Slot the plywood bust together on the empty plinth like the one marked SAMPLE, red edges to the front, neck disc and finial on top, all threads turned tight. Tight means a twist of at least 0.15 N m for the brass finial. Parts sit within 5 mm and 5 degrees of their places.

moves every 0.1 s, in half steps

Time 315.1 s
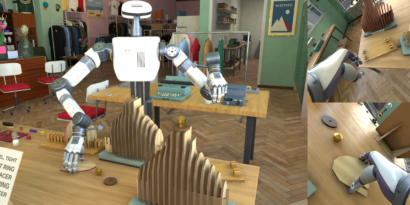C515 R404663548495600497489497401096t515486622i521602625m504604625r488596621l472597606e364587638 L574593581500600500490500600023t515472624i523434626m506434625r490460566l478461560e586599664

Rr499505499l499502499
Rr499505499l499502499
Rr499505499
Rr499505499l499502499
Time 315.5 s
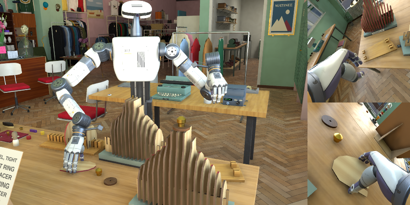C515 R404663548495600497489497401096t514486622i521602625m504604625r487603621l472598606e364587638 L574593581500600500490500600023t515472624i523434626m506434625r490460566l478461560e586599664

Rr500505499
Rr500505499
Rr500505498
hold
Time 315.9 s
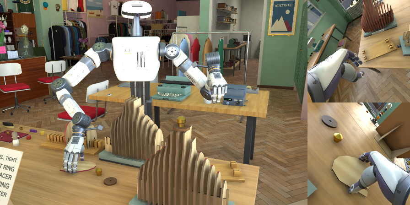C515 R404663548495600497489497401096t515486622i521602625m504604625r486609619l472598606e364587638 L574593581500600500490500600023t515472624i523434626m506434625r490460566l478461560e586599664

hold
R500508502
R500512502
R498516502
R498520502
R498520502r500505498
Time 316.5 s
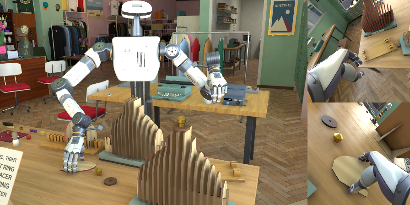C515 R404663548495600497489496401096t514485622i521601625m504604624r486610618l471598606e365587638 L574593582500600500490500600023t515472624i523434626m506434625r490460566l478461560e586599664

R498522502t501506502
R498524502r500505498
Rt501507502i500497501r500503499
Ri500497501
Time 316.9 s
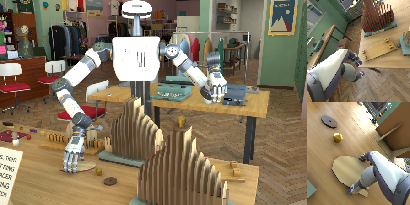C515 R404663548495600497488496401096t514484621i521601625m503603624r486617616l471598606e365587638 L574593582500600500490500600023t515472624i523434626m506434625r490460566l478461560e586599665

Rr500502500
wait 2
R498510500
R498514502
R498514502r500503499
R497510504
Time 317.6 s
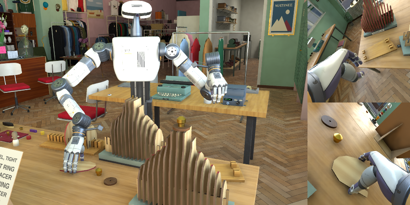C515 R404663548495600497488496401096t514485622i521601625m504603625r486619615l471598606e365587638 L574593581500600500490500600023t515472624i523434626m506434625r490460566l478461560e586600664

R497508504
R498506502r500502499
R498504502i500496501
R498502502
hold
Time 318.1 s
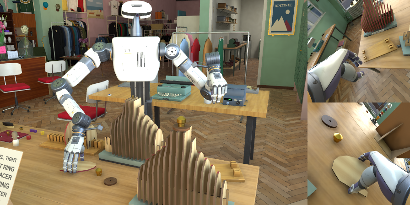C515 R404663548495600497489497401096t515486622i522602625m504604625r486622614l471598606e364587638 L574593581500600500490500600023t515472624i523434626m506434625r490460566l478461560e586599664

R500500500r500501500
R500498500
hold
Rr500501500
Rr500502499
Rm500500501
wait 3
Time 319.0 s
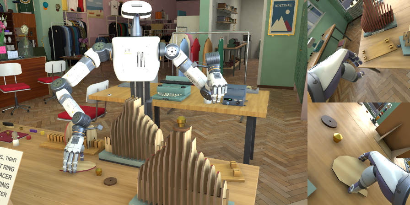C515 R404663548495600497489497401096t515486622i522602625m504604626r486625613l471598606e364587638 L574593581500600500490500600023t515472624i523434626m506434625r490460566l478461560e586599664

R500500500499500504500
R500500500501502508500
R502502500502502511500
R502502498502500511500
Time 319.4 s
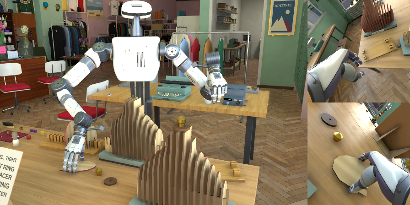C515 R404663548489599498488497401096t515487622i522602625m504604626r486625613l471598606e365587637 L574593581500600500490500600023t515472624i523434626m506434625r490460566l478461560e586599664

hold
hold
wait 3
R502504502
hold
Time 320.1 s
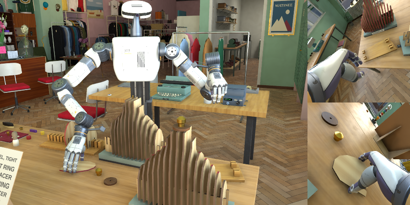C515 R404663548487599498488496401096t515487622i522602625m504604626r486625613l471598606e366588637 L574593581500600500490500600023t515472624i523434626m506434625r490460566l478461560e586599664

hold
R500502500
hold
hold
Rt502508502i500497501m500494501r500501500
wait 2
Rr499501499
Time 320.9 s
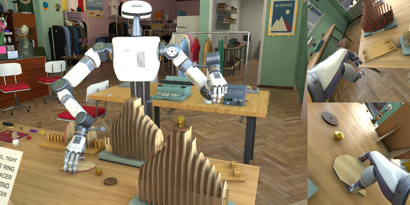C515 R404663548487599498489496401096t516488623i521603625m504603626r485626613l471598606e366588637 L574593581500600500490500600023t515472624i523434626m506434625r490460566l478461560e586599664

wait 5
R500506500
R498508500
R498510500
Rr500500501
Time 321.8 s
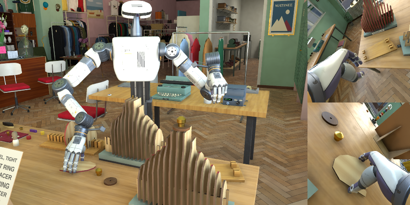C515 R404663548488599498489496401096t516487622i521603625m504603626r485627612l471598606e366588637 L574593581500600500490500600023t515472624i523434626m506434625r490460566l478461560e586599664

R498512500
Rt501506502i500497501
R498512502t501507502
Rm500496501
Ri500498500
hold
R498514502
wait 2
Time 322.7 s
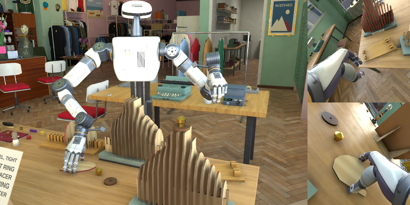C515 R404663548488599498489496401096t515486622i521602625m503603626r485627613l471598606e366588637 L574593581500600500490500600023t515472624i523434626m506434625r490460566l478461560e586599664

R498504500
R498506502
R498506502r500500499
R497502504
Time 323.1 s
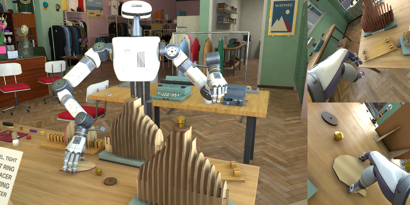C515 R404663548487599498489496401096t516487622i521602624m504603626r485627613l471598606e366588637 L574593581500600500490500600023t515472624i523434626m506434625r490460566l478461560e586600664

hold
R498500502t500506502i500497501
R500498500
R500496500r500500501
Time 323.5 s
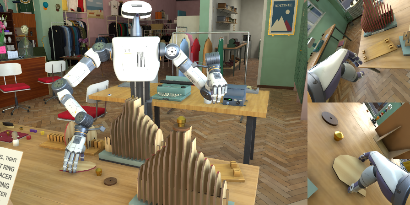C515 R404663548487599498489497401096t516487623i521603625m504603626r485627612l471598606e366588637 L574593581500600500490500600023t515472624i523434626m506434625r490460566l478461560e586599664

R500496500
R498494500
hold
R500496498
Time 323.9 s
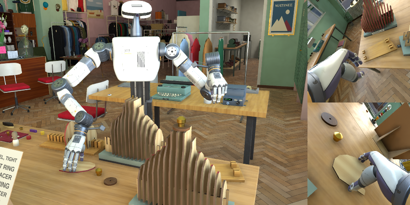C515 R404662548487599498488496401094t516491624i521600625m504600627r485627613l471598606e365587637 L574593581500600500490500600023t515472624i523434626m506434625r490460566l478461560e586599664

Rt500503501m500498500r500500499l500502499
Rt500504501i500499500
R500500500t501504501i500499500
Rt501504501m500498500
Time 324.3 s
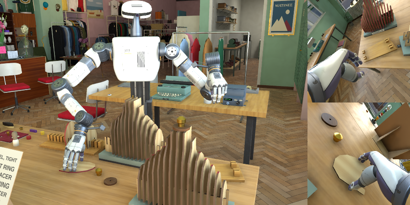C515 R404661548488599498488497401090t516494625i521599625m504598627r485627612l471600605e365587637 L574593581500600500490500600023t515472624i523434626m506434625r490460566l478461560e586599664

Rt501504501l499502499
Rt501504501r500500501
hold
Rt501504501l500502499
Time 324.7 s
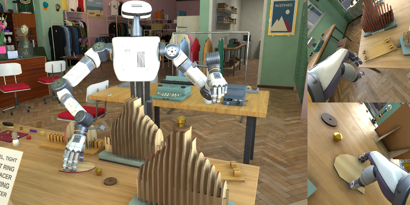C515 R404661548488599498488497401087t517496625i521599625m504597627r485627613l471601604e365587637 L574593581500600500490500600023t515472624i523434626m506434625r490460566l478461560e586599664

Rt501504501
R500500500t501504501r500500499
Rt501504500l500502499
Rt501504500l499502499
Rt501504500
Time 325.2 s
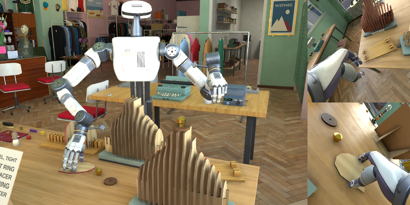C515 R404661548488599498488497401083t518500626i521599625m504597627r485627612l470603603e365587637 L574593581500600500490500600023t515472624i523434626m506434625r490460566l478461560e586599664

Rt500503501r500500501l499502499
Rt500503501
R500498500t497484496i500508498m500510498r503484508l502501499
R500490500t496473490i500513495m500516495r503489505l503504497
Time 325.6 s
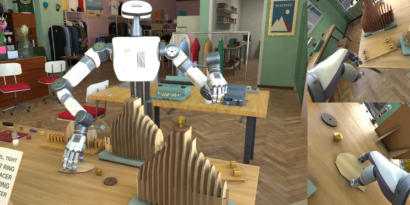C515 R404661548488599498488497401085t517500626i521601625m504599626r485624615l470605602e365587637 L574593581500600500490500600023t515472624i523434626m506434625r490460566l478461560e586599664

R498484498t497476491l502505496
R499484496500504500500t499491496r500498500
R497490495500508498500t501501500r500498500
R497494493500508498500t502503502
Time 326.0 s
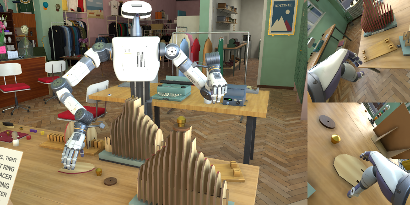C515 R404658548488599498486497401096t515479619i521612620m504613622r487614618l472610598e365586637 L574593581500600500490500600023t515472624i523434626m506434625r490460566l478461560e586599664

R497498493500508498500t500502501
R497498493500508498500t500501500
R497498493498508498500
R498498491498508500500
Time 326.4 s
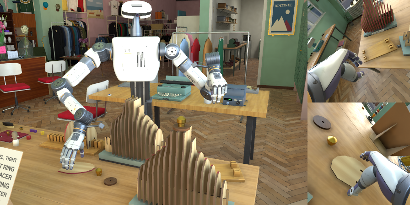C515 R403658546489599499480497402096t515481619i521612620m504613622r488614618l472610598e366587636 L574593581500600500490500600023t515472624i523434626m506434625r490460566l478461560e586599664

R499500494500506500500
R499500496500504500500
hold
hold
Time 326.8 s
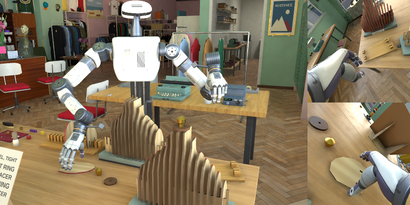C515 R403658545489599499477497403096t515481619i521612620m504613622r488614618l472610598e367587636 L574593581500600500490500600023t515472624i523434626m506434625r490460566l478461560e586599664

hold
hold
hold
R500498500
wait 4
R502500498 B500499500
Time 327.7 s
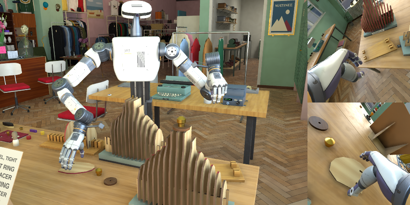C515 R403657545489599499477497403096t515481619i521612620m504613622r488614618l472610598e367587636 L574593581500600500490500600023t515472624i523434626m506434625r490460566l478461560e586599664

R504500499 B499498500
R507500497 B498497500
R509500498 B498495500
R513500494 B498494500
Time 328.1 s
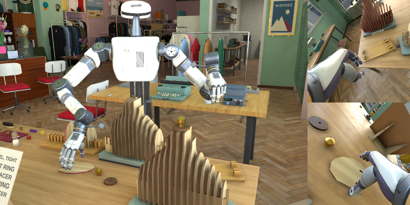C515 R403657546489599499477496403096t515481619i521612620m504613622r488614618l472610598e366587636 L573593582500600500490500600023t515472624i523434626m506434625r490460566l478461560e585599665

R514500492 B498493500
R516500491 B497492500
R518500491 B496490500
R522500492 B496489500
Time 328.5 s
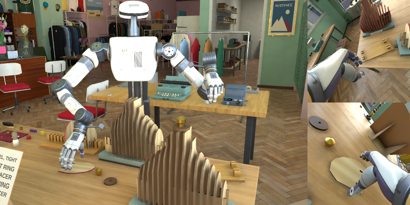C515 R403657546489599499477497403096t515481619i521612620m504613622r488614618l472610598e366588635 L569593583500600500490500600023t515472624i523434626m506434625r490460566l478461560e582599667

R524498490 B496488500
R525500488 B496488500
R527500487 B495487500
R527500489 B495486500
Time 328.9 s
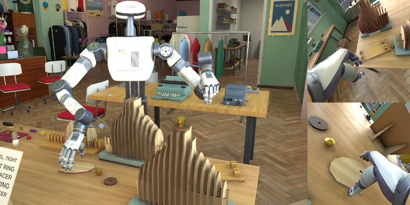C515 R403657545489599499477497403096t515481619i521612620m504613622r488614618l472610598e365589635 L564593585500600500490500600023t515472624i523434626m506434625r490460566l478461560e577599669

R531500487 B495485500
R529500487e524498482 B494485500
R531502485e526496480 B494484500
R531498485 B494483500
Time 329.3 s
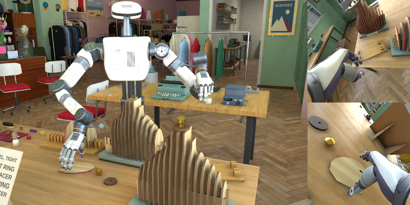C515 R403657545489599499477497403096t515481619i521612620m504613622r488614618l472610598e364589634 L558593588500600500490500600023t515472624i523434626m506434625r490460566l478461560e571600671

R534500484 B494483500
R531500485 B494484499
R533500486 B494484499
R533500486 B494484500
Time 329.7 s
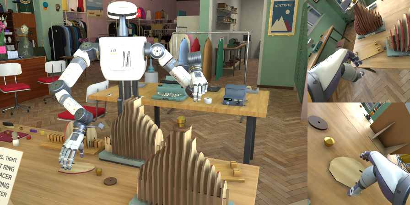C515 R403657546489599499477497403096t515481619i521612620m504613622r488614618l472610598e364589634 L551593591500600500491500600023t515472624i523434626m506434625r490460566l478461560e564599674

R533500484 B494483500
R533498484 B494483500
R531500485 B494484500
R531500487 B494485500
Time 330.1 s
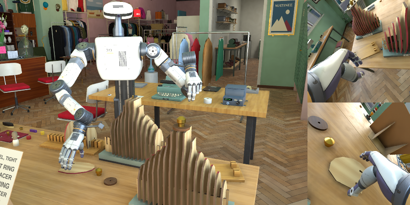C515 R403657546489599499477497403096t515481619i521612620m504613622r488614618l472610598e364589634 L544593594500600500491500600023t515472624i523434626m506434625r490460566l478461560e558599677

R529500487 B495485500
R529498487 B495485500
R527500487 B495486500
R525500488 B495487500
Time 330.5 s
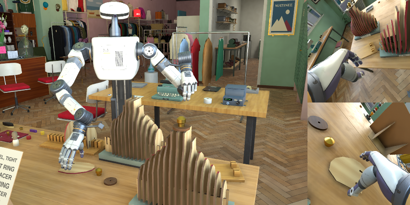C515 R403657545489599499477497403096t515481619i521612620m504613622r488614618l472610598e364589635 L539593597500600500491500600023t515472624i523434626m506434625r490460566l478461560e552599680

R524500490 B496488500
R522500490 B496489500
R520500491 B496490500
R518500491 B497491500
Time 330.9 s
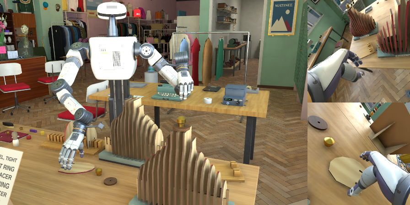C515 R403657546489599499477497403096t515481619i521612620m504613622r488614618l472610598e365588635 L535593599500600500491500600023t515472624i523434626m506434625r490460566l478461560e547599682

R516500493 B497492500
R513500494 B497494500
R511500496 B498495500
B499496500
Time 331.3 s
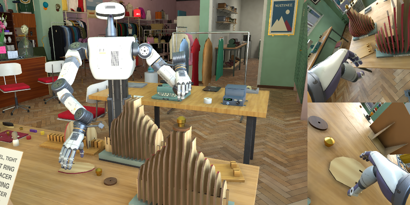C515 R403657546489599499477496403096t515481619i521612620m504613622r488614618l472610598e366587636 L532593600500600500491500600023t515472624i523434626m506434625r490460566l478461560e545599683

R505502497
hold
hold
hold
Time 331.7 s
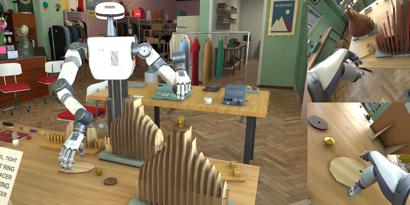C515 R403657546489599499477497403096t515481619i521612620m504613622r488614618l472610598e366587636 L532593600500600500491500600023t515472624i523434626m506434625r490460566l478461560e544599684

hold
hold
R500510498
R503520496
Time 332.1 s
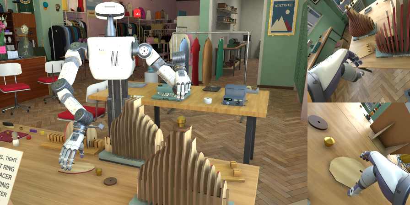C515 R403659545489599499477497403096t515481619i521612620m504613622r488614618l472610598e367587636 L532593600500600500491500600023t515472624i523434626m506434625r490460566l478461560e544599684

R505524497500498500500
R503520496
R500516498
R500514500
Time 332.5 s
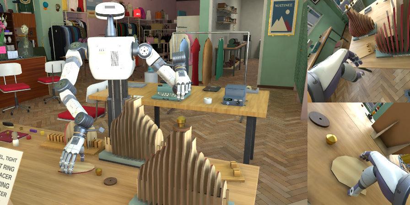C515 R403662545489599499478497402096t515481619i521612620m504613622r488614618l472610598e370588636 L532593600500600500491500600023t515472624i523434626m506434625r490460566l478461560e544599684

hold
R500504500
hold
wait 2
Rt500505503i500492505m500494503r500494503l500495504
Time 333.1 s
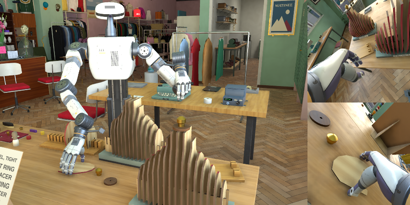C515 R403663545489599499478497402096t515481619i521612620m504613622r488614618l472610598e371588636 L532593600500600500491500600023t515472624i523434626m506434625r490460566l478461560e544599684

hold
Rt500505503i500496503m500494503r500494503
Rt500506502i500497501m500495501r500495501l500496502
Ri499500500m500499500
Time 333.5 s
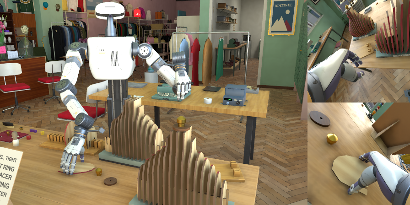C515 R403663545489599499478497402096t515485622i521605625m504606625r488606621l472604602e371588636 L532593600500600500491500600023t515472624i523434626m506434625r490460566l478461560e544599684

Rt500511503i500497501m500498500
Rt500512504i500498501m500498501r500496500l500497502
R498504500t500510503i500496501
hold
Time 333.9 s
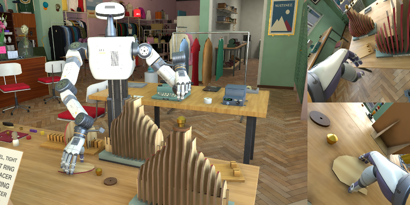C515 R403663545490599499478497402096t515488623i521603625m504606625r488601621l472601604e371588636 L532593600500600500491500600023t515472624i523434626m506434625r490460566l478461560e544599684

Ri500496501m500497500r500498500
hold
R498506500
Rt500510503
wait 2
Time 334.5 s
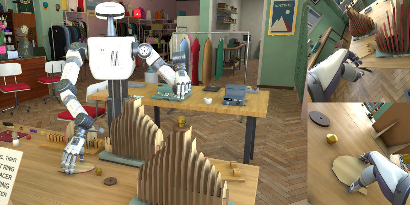C515 R403663545490599499478497402096t515487623i521603625m504605625r488600621l472600605e371588636 L532593600500600500491500600023t515472624i523434626m506434625r490460566l478461560e544599684

hold
Rt501508502i500497501l500499500
Rt501506502i500498501
Rt501505502
Rt500509502i500495501
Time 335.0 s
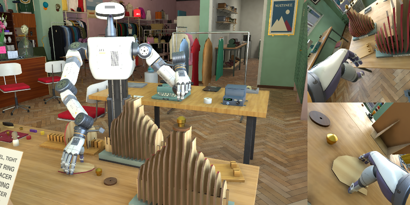C515 R403663545490599499478497402096t515487623i521603625m504605625r488600621l472599605e371588636 L532593600500600500491500600023t515472624i523434626m506434625r490460566l478461560e544599684

Rt500510503
hold
hold
Rm500497501
Rt501509502i499497501
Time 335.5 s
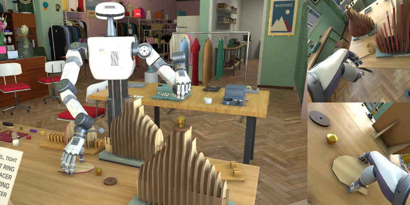C515 R403663545490599499478497402096t515487623i521603625m504605625r488600621l472599605e371588636 L532593600500600500491500600023t515472624i523434626m506434625r490460566l478461560e544599684

Rt501506502i499498501m500498500
R493506503500496500500
R484504507500492500500t501509502i500495501m500497500
R473504513500486500500t500510503i500494502
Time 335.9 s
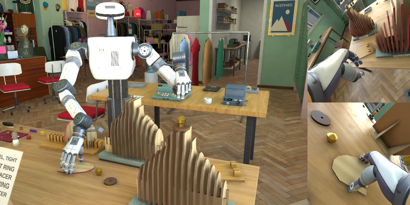C515 R402663546490599499482497402096t517488623i521603625m504605625r488600621l472599605e369588636 L532593600500600500491500600023t515472624i523434626m506434625r490460566l478461560e544599684

R464506518500480500500t498509503
R458504521500476500500t497509503
R453504524500476500500
R453504526500474500500
